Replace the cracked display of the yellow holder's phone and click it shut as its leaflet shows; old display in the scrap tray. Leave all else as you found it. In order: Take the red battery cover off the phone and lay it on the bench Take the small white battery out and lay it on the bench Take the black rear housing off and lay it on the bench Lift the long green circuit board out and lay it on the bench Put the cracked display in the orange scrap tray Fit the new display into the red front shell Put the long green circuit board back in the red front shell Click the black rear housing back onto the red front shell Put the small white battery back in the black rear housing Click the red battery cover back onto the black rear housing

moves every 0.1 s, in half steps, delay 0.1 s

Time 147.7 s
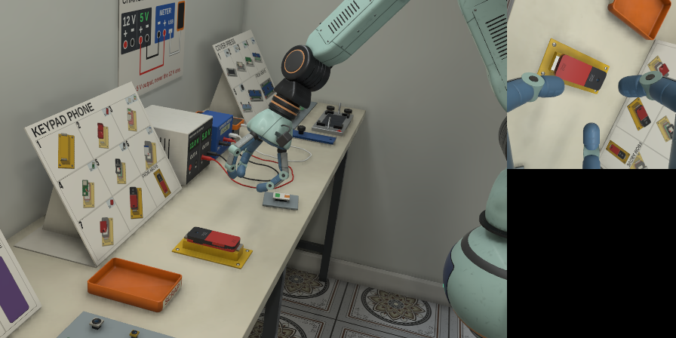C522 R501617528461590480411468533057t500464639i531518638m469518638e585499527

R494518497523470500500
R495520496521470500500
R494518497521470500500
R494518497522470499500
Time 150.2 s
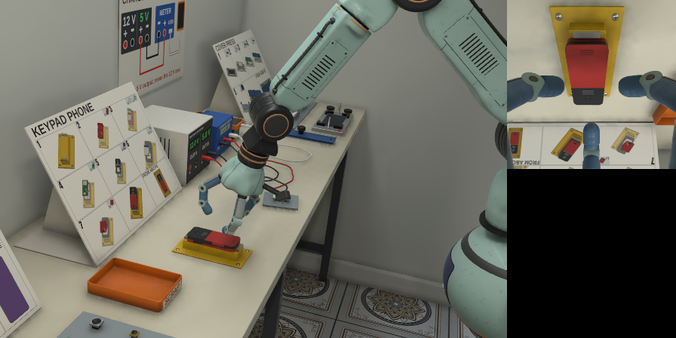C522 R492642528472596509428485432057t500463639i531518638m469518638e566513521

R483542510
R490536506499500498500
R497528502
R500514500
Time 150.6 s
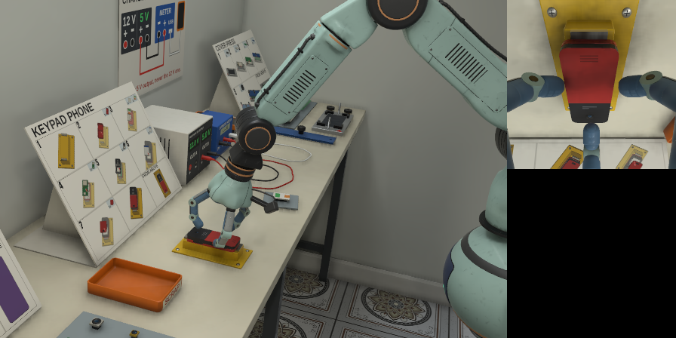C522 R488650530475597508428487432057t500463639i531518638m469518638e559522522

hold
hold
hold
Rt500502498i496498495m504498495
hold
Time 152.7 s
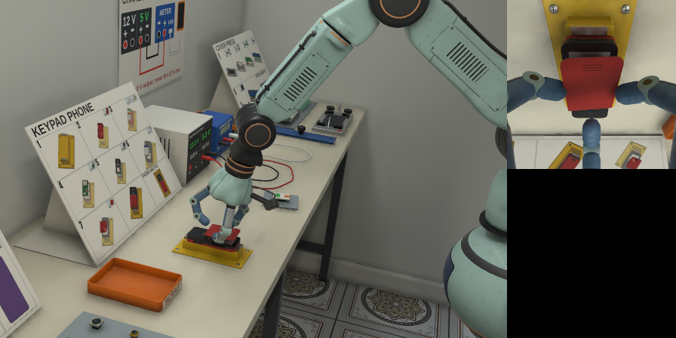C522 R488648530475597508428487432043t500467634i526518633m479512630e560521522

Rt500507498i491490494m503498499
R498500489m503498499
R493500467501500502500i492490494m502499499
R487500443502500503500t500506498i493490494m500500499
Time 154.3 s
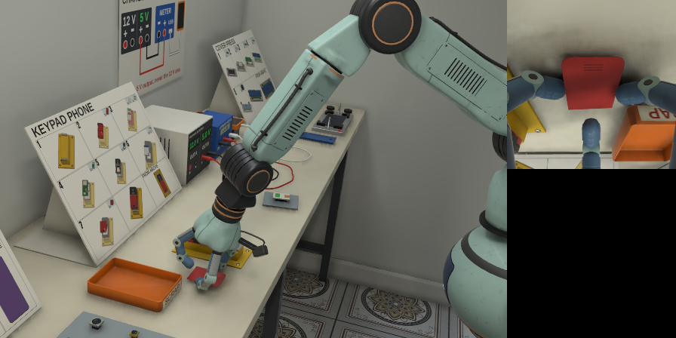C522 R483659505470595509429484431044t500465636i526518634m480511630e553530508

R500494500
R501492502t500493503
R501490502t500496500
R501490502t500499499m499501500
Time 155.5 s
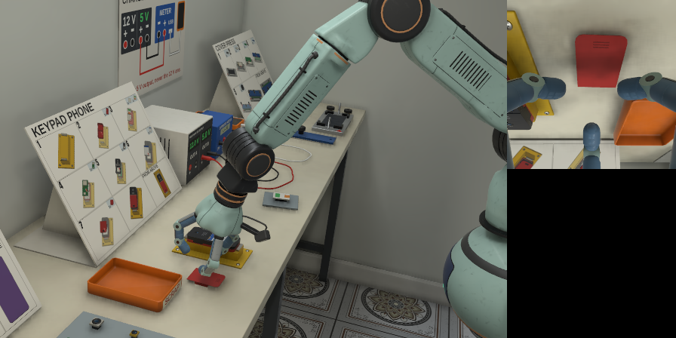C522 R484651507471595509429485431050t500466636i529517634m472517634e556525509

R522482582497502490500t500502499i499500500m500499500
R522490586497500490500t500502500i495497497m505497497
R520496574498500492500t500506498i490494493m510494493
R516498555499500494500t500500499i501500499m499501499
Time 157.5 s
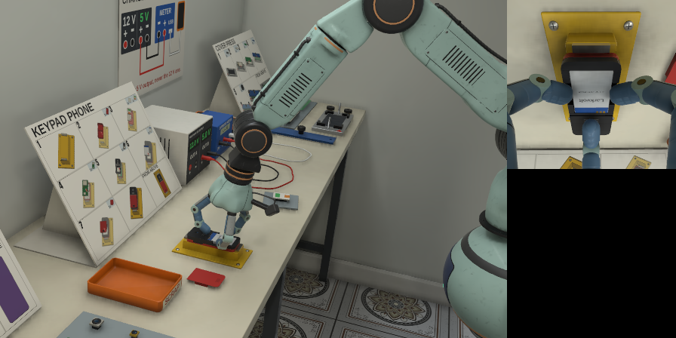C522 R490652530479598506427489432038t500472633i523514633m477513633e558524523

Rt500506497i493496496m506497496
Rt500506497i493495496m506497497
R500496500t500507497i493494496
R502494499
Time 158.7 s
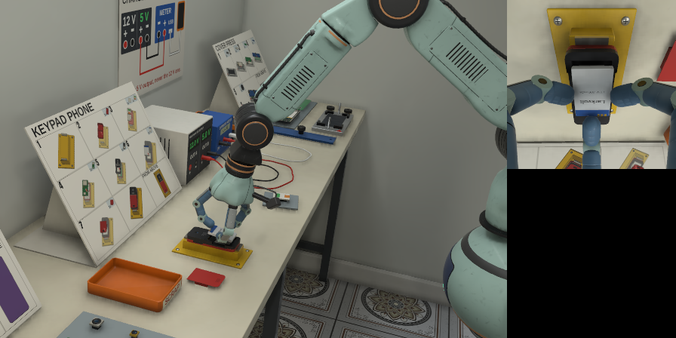C522 R490649530479598506427489432033t500474633i522515633m482510630e560521523

R500496500
R500480500i497496498
R504468502i495495497m501500500
R522484515499500498500t500504499
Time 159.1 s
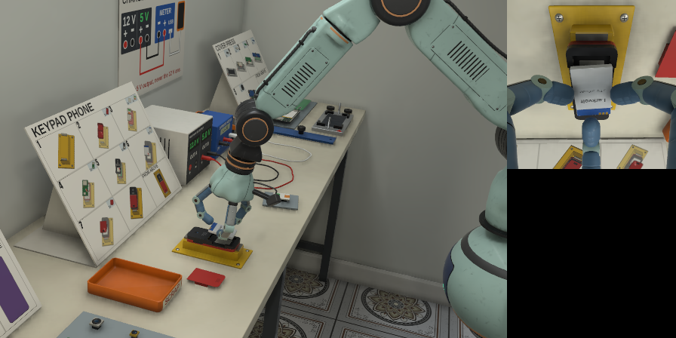C522 R490646530479598507427489432034t500474633i523514633m481511630e561520523

R543510530500500496500t500504498i494494496m502499499
R557526543500500496500t500505498
R566532550500500496500i495494497
R569534550500500496500i496494497
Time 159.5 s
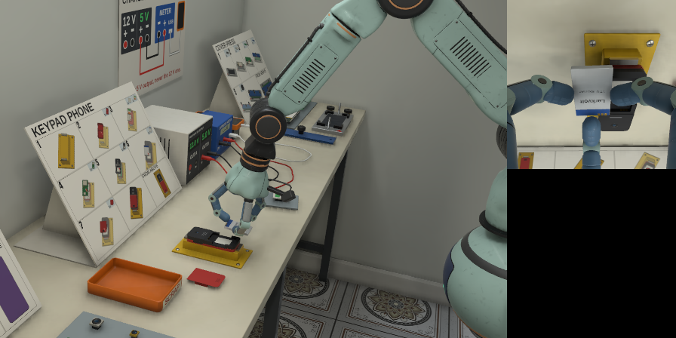C522 R500648537482598506427491432033t500474633i522515633m482510630e564517526

R564534546498500497500
R550538534498500497500t500504498m499500501
R532540523i497494497m499501501
R516534512501500497500
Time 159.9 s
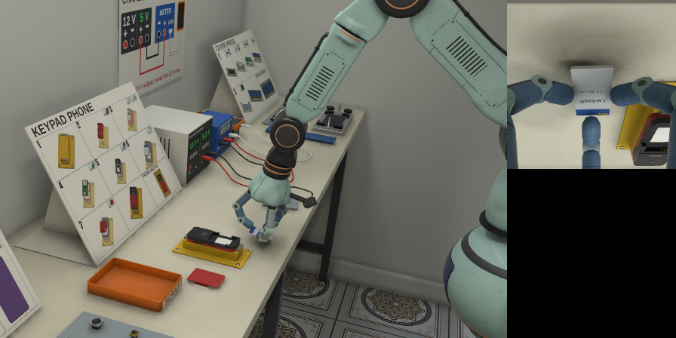C522 R513656546484599505427491433033t500474633i523515633m482510630e565518532

R504522502t500503498i498496498
R500510500t500501500i499499500m500499500
Rt500499500i500501500m499500500
Rt500496500i503502500m497501500
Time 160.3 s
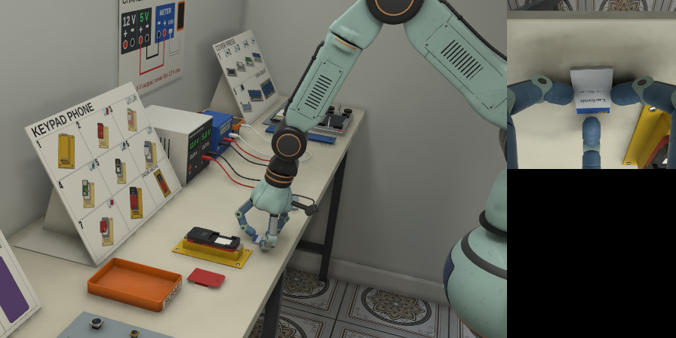C522 R514660547485599505427492432034t500474633i523514633m482510630e562521534

Rm497502500
Ri502501500m496503501
Ri501499500m496503502
Ri500499500m496502502
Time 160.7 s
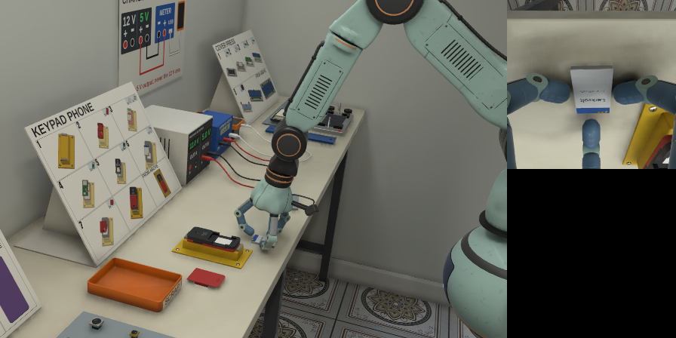C522 R514660547485599505427492432041t500470633i525516633m478513631e562521534

Rt500501500
Rm498501501
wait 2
R500476500
R496452498t500496501i505502503m495503503
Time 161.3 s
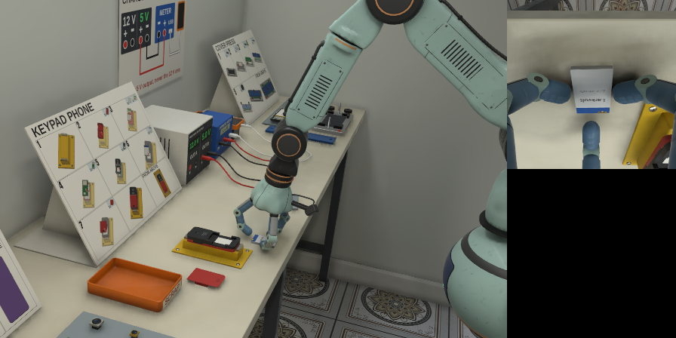C522 R514660547485599505427492432043t500471633i526515633m474514633e562521534

R480442489501500502500t500493506i506503506m494504506
R457446478500500504500t500494505
R434464469501500506500
R418484462502500508500t500498501
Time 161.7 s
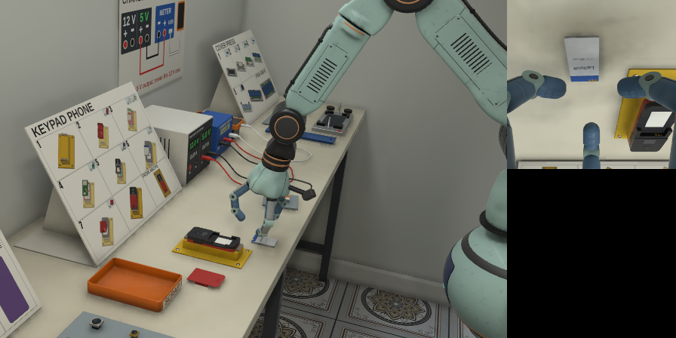C522 R509649544483598506427491432055t500465638i531518638m469518638e567515531

R409496458502500508500
R410498457502500508500t500499500
R425500463502500508500
R445500474502500508500
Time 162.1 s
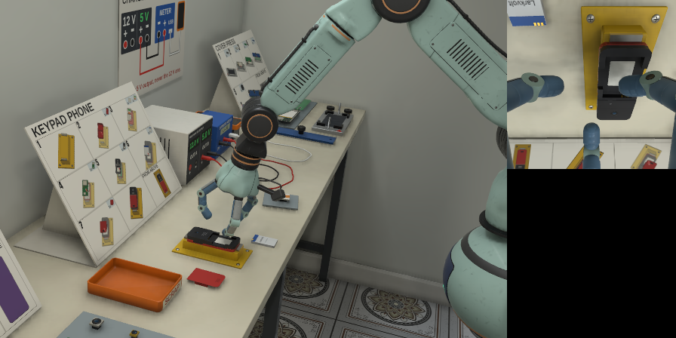C522 R490647536478597507427489432057t500463639i532518639m468518639e561520525

R470500488
R490500494
hold
hold
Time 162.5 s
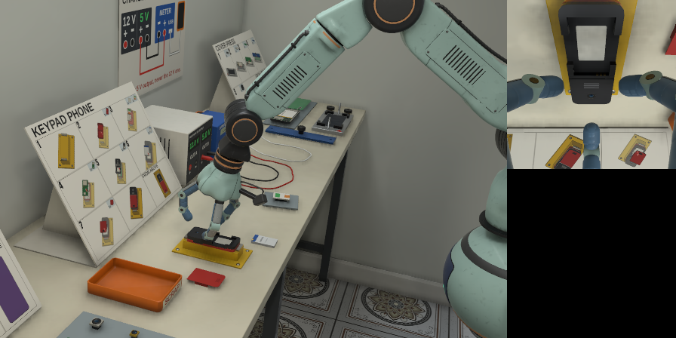C522 R483647532475596508428487432057t500463638i532518639m468518639e558523523

R501512502
R501524502
R500526500
R500520500
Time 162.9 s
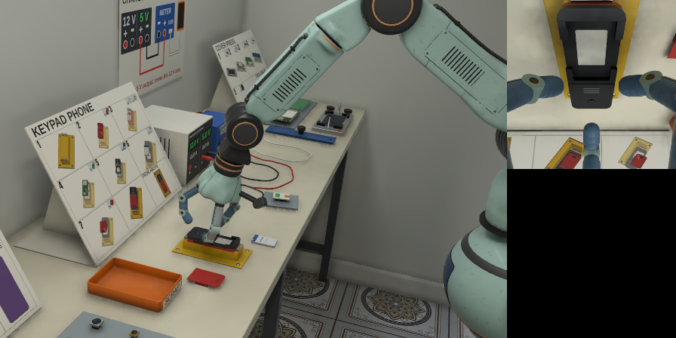C522 R483649532475596508428487432057t500463638i532518639m468518639e557525523

R500510500
R500504500
hold
Rt500504496i496498494m504498494
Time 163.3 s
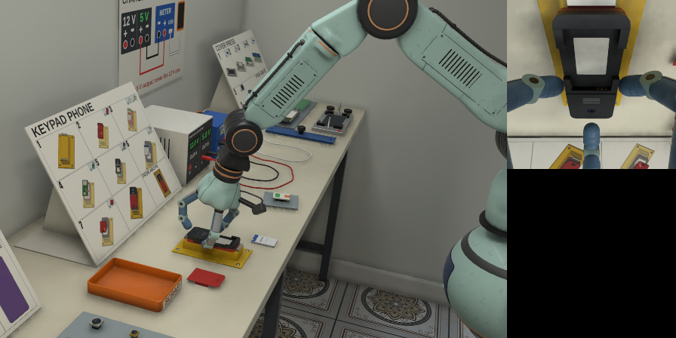C522 R483652532475596508428487432057t500463638i532518639m468518639e556526523

Rt500505494
Ri496498495m504498495
Rt500500501i502500502m504498498
Rt500501503i496497499m503498499
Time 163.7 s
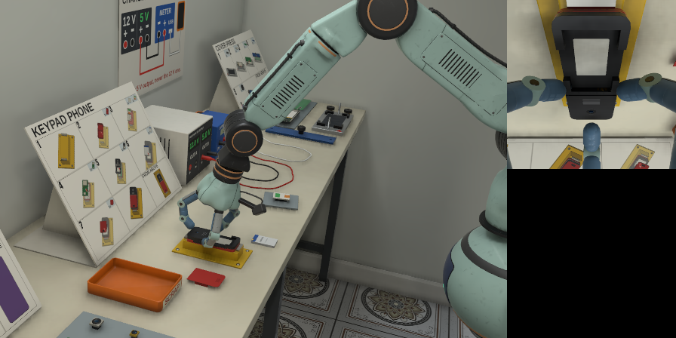C522 R483652532475596508428487432050t500466634i529517634m472516633e556526523

Rt500509500i487492494m510494495
Rt500516495i479488488m516490491
R500500500t500517493i480487488m516491491
R498496501t500517492i479485485m511493493
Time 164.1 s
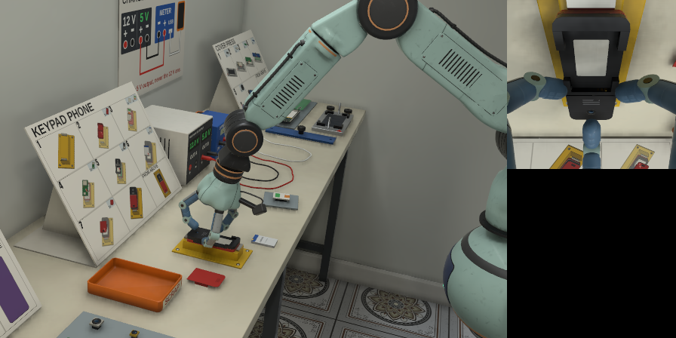C522 R483652532475596508428487432041t500467637i527518634m482510628e556526523

R497492499t500516489i480484486m504498498
R496492498t500514490i483485488m499501502
R496492500t500509494i488486492m494504505
R497494502t500506497i492486494m492504506
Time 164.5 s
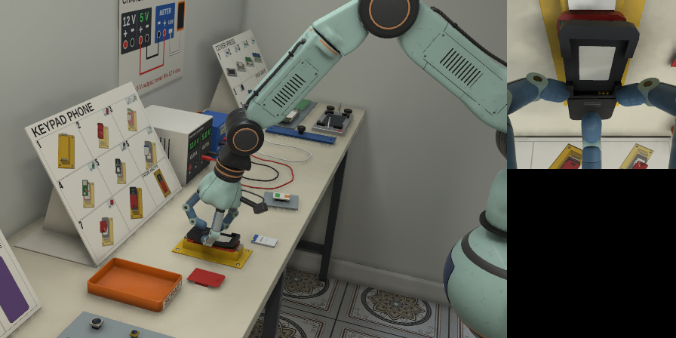C522 R483651532475596508428487432031t500470634i524520633m492505623e557526523

R498494501t500504498i494487494m493504504
R500492500i495488495m495503502
R500488500t500505498i496489496m497502501
R500488500i495489496
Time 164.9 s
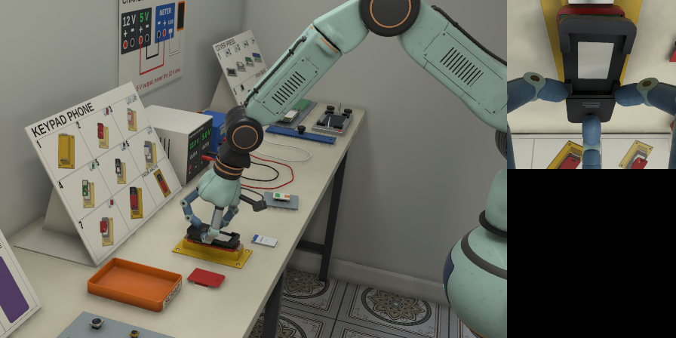C522 R483650532475596508428487432038t500468634i524518633m484510629e557525523

Rt500508497i494489495m501499499
Ri493488495m502499499
hold
hold
R500480500
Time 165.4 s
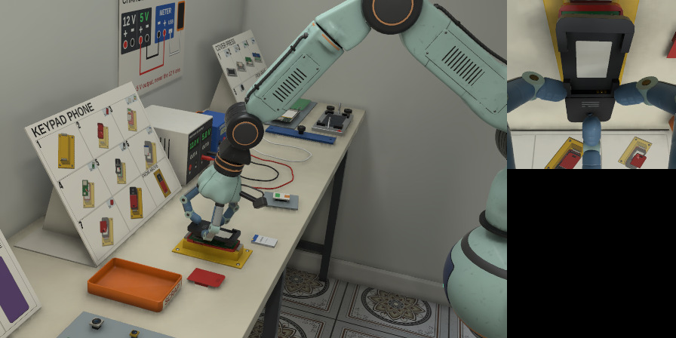C522 R483648532475596508428487432039t500467634i525517633m484510628e558524523

R500466504
R497480527499500503500
R496508553t500508497i495488495m499500500
R494524573499500503500
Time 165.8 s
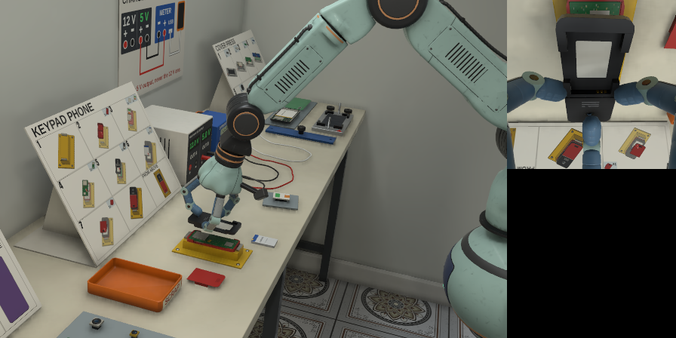C522 R483644534474596508428486432038t500467634i525517633m484509628e560522524

R493530580499500505500
R493530583500500507500
R494532577501500506500
R495536559500500504500
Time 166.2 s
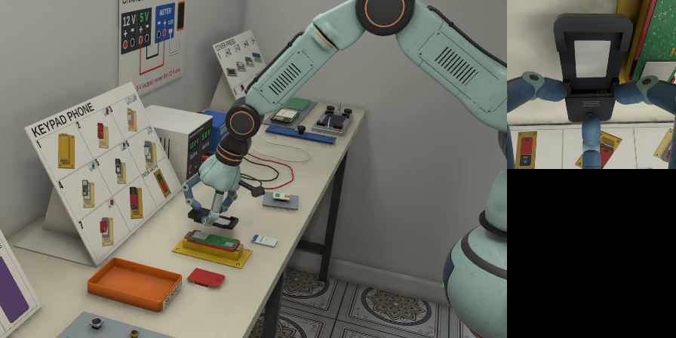C522 R481650551471595507428483432039t500467634i526517633m483509628e558527533

R496538537
R498530517
R500518504t500506498i495491496
R501510502t500502499i498497499
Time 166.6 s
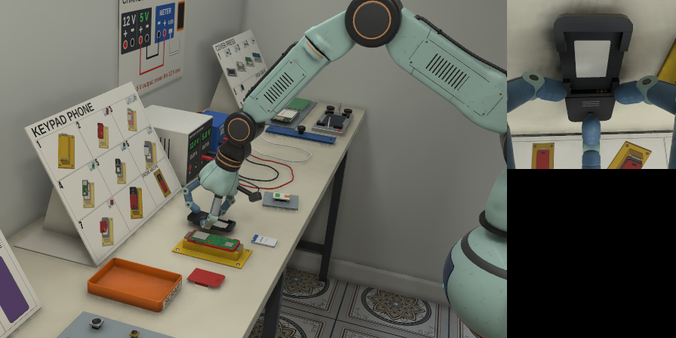C522 R480657560469595507429482432039t500467634i526517633m483509628e555533539

R500504500t500499501i501500500m499501500
Rt500497504i503502501m497502500
Rt500493508i505503504m495503501
R500494500t500492507i507502505m489506507
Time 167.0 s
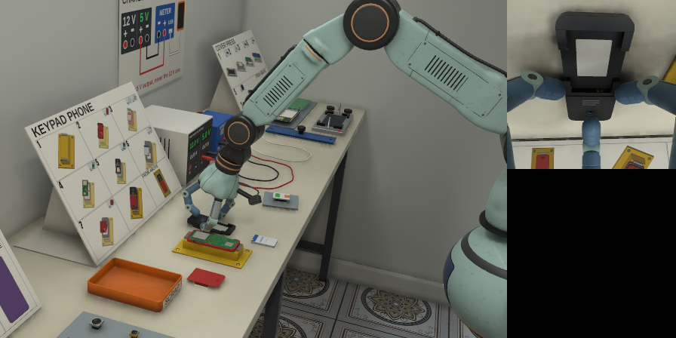C522 R480659560469595507429482432042t500465635i526517633m482510628e555534539

R500490500t500495503i507502505m489506508
R500490500t500497500i506501504m491505507
R500488500t500501497i505501503
Rt500501499i503500502
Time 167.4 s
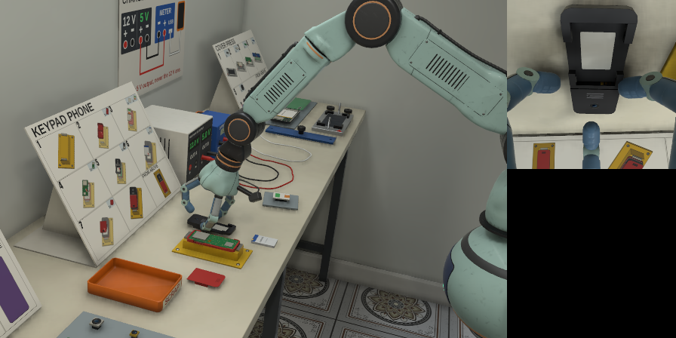C522 R480657560469595508429482432058t500459640i532519638m471516636e556533538

Rt500504498i499499499
R500500500i497499498m499501500
hold
R502496499
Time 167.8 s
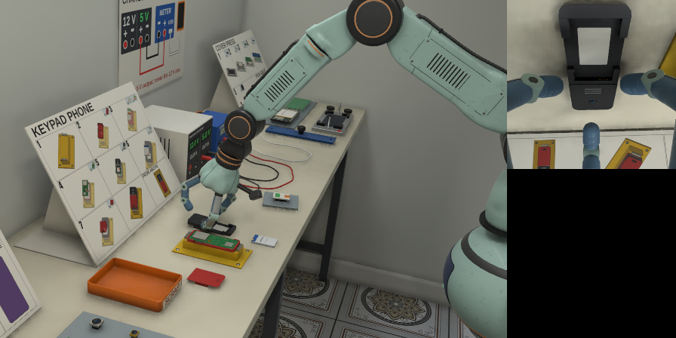C522 R480656560469595507429482432057t500463638i533518639m469518637e556532538

R500480493
R500464479500500496500t500502498i495498495m504497495
R500464452498500489500t500504495
R499476427497500483500i496498496m504498496
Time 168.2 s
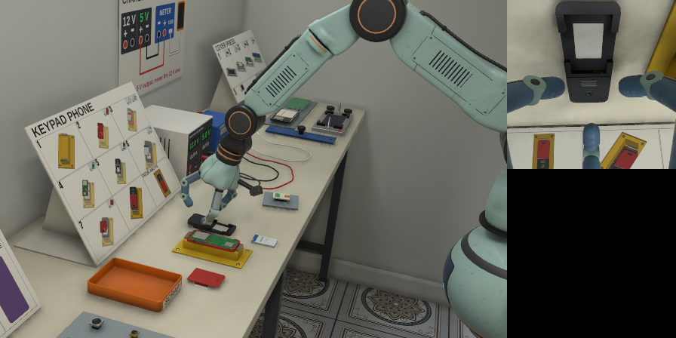C522 R480652558470595507428483432054t500465637i531518637m470518636e557529537

R497488411495500480500i497498498m504498499
R500496408495500480500t500501499i497498499
R500500424497500483500t500502500i497498500
R499498443497500488500t500503500
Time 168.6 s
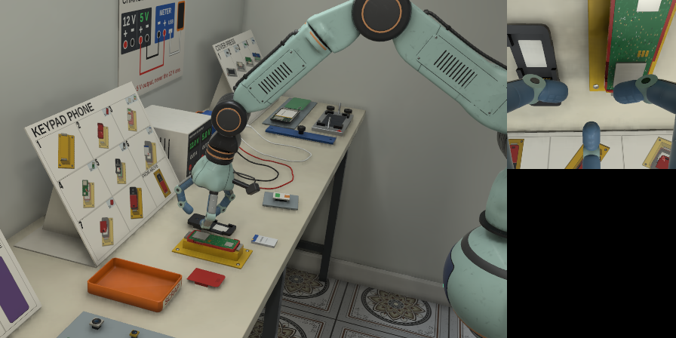C522 R481648540483598505427491433044t500468633i526515632m475514633e556528528

R501500469498500492500t500503500
Rt500498501m501500500
R500502500t500502500
R500500500
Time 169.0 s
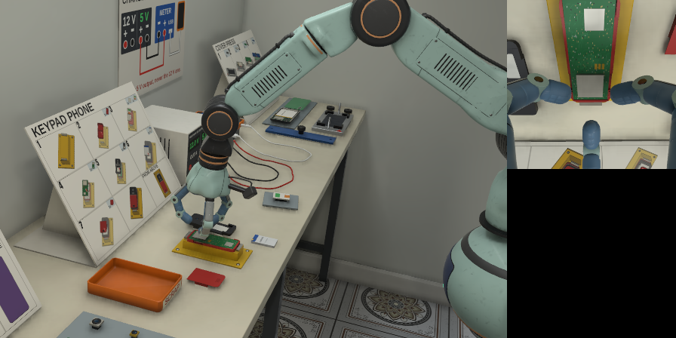C522 R481648533489599504426495433041t500471633i524514633m476514633e554530524

R500502500
R500512500
R500524500
R500526500
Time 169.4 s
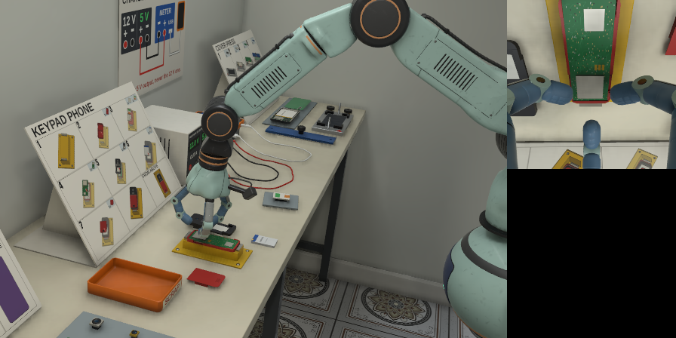C522 R481649533489599504426494433039t500472633i524514633m476514633e554531524

R500520500
hold
hold
Rt500505500i496497500m504497500
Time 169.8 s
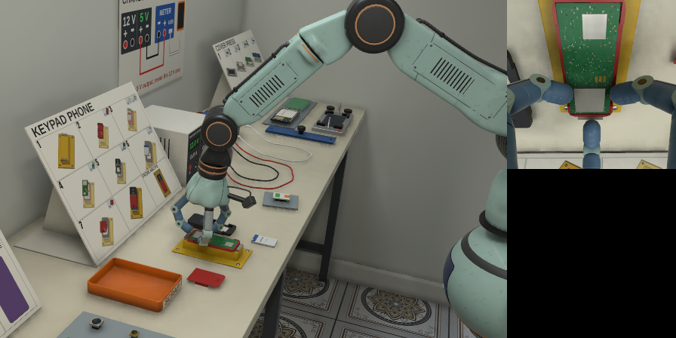C522 R481654533489599504426494433039t500473633i524514633m476514633e552533524

hold
Ri496497500m504497500
Rt500500499i499500499m501500499
Rt500501498i497498498m503499498
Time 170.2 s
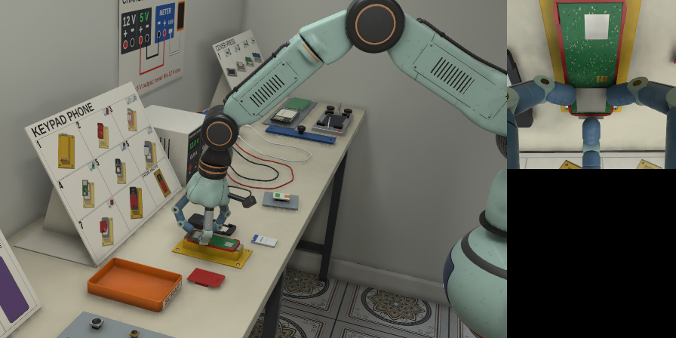C522 R481653533489599504426494433031t500476633i521512633m480511633e552533524

Rt500502498i496498497m503498498
Rt500504498i495497497m504497498
R500498500
R500494500t500504499i496497499m501499500
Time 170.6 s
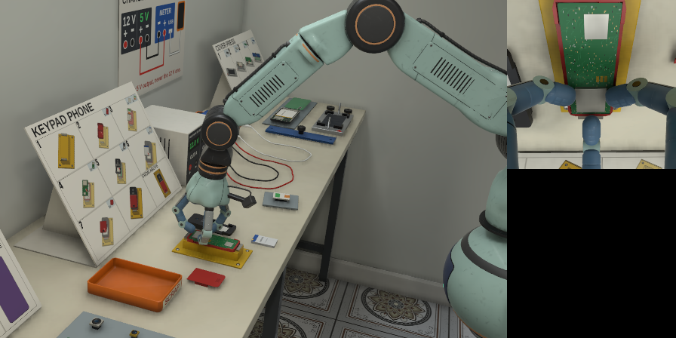C522 R481653533489599504426494433029t500475632i519512632m483510631e552533524

R500490500i496496498m501500500
R500488500i496496498
R500486500t500502499i497497498m499501501
R500488500
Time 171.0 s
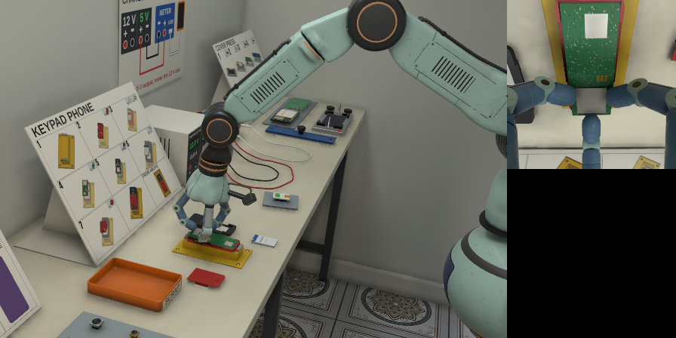C522 R481652533489599504426494433027t500476633i519512633m485509630e553532524

R500492500
Ri498496498
hold
hold
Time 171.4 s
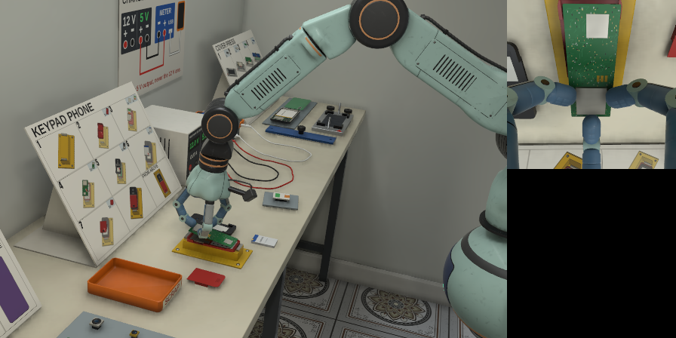C522 R481650533489599504426494433028t500476633i519512632m484510631e554531524

R500486500
R502474503
R519486521499500498500
R538508542498500497500
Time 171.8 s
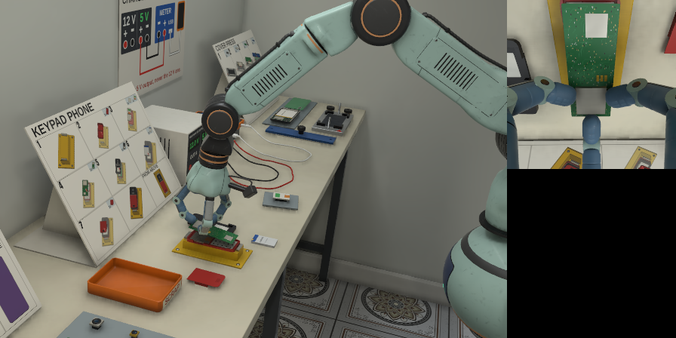C522 R481647533489599504426494433028t500476633i519512632m483510631e555529524

R551520560
R558522568498500497500
R561524569
R561522569498500497500
